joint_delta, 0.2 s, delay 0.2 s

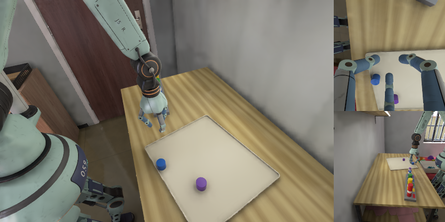R joints -8 29 125 0 21 29, 383 60 96, 0 1 -100, 94 -35 -1, 44, tips 0 -30 146, 26 15 147, -26 15 147. Torso joints 310. Base. Camera 328 -394 551, 16 74 -66, 95 -30 -11

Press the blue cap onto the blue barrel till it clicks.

R629521547527433346499t500499500i500500500m500500500 B500500500
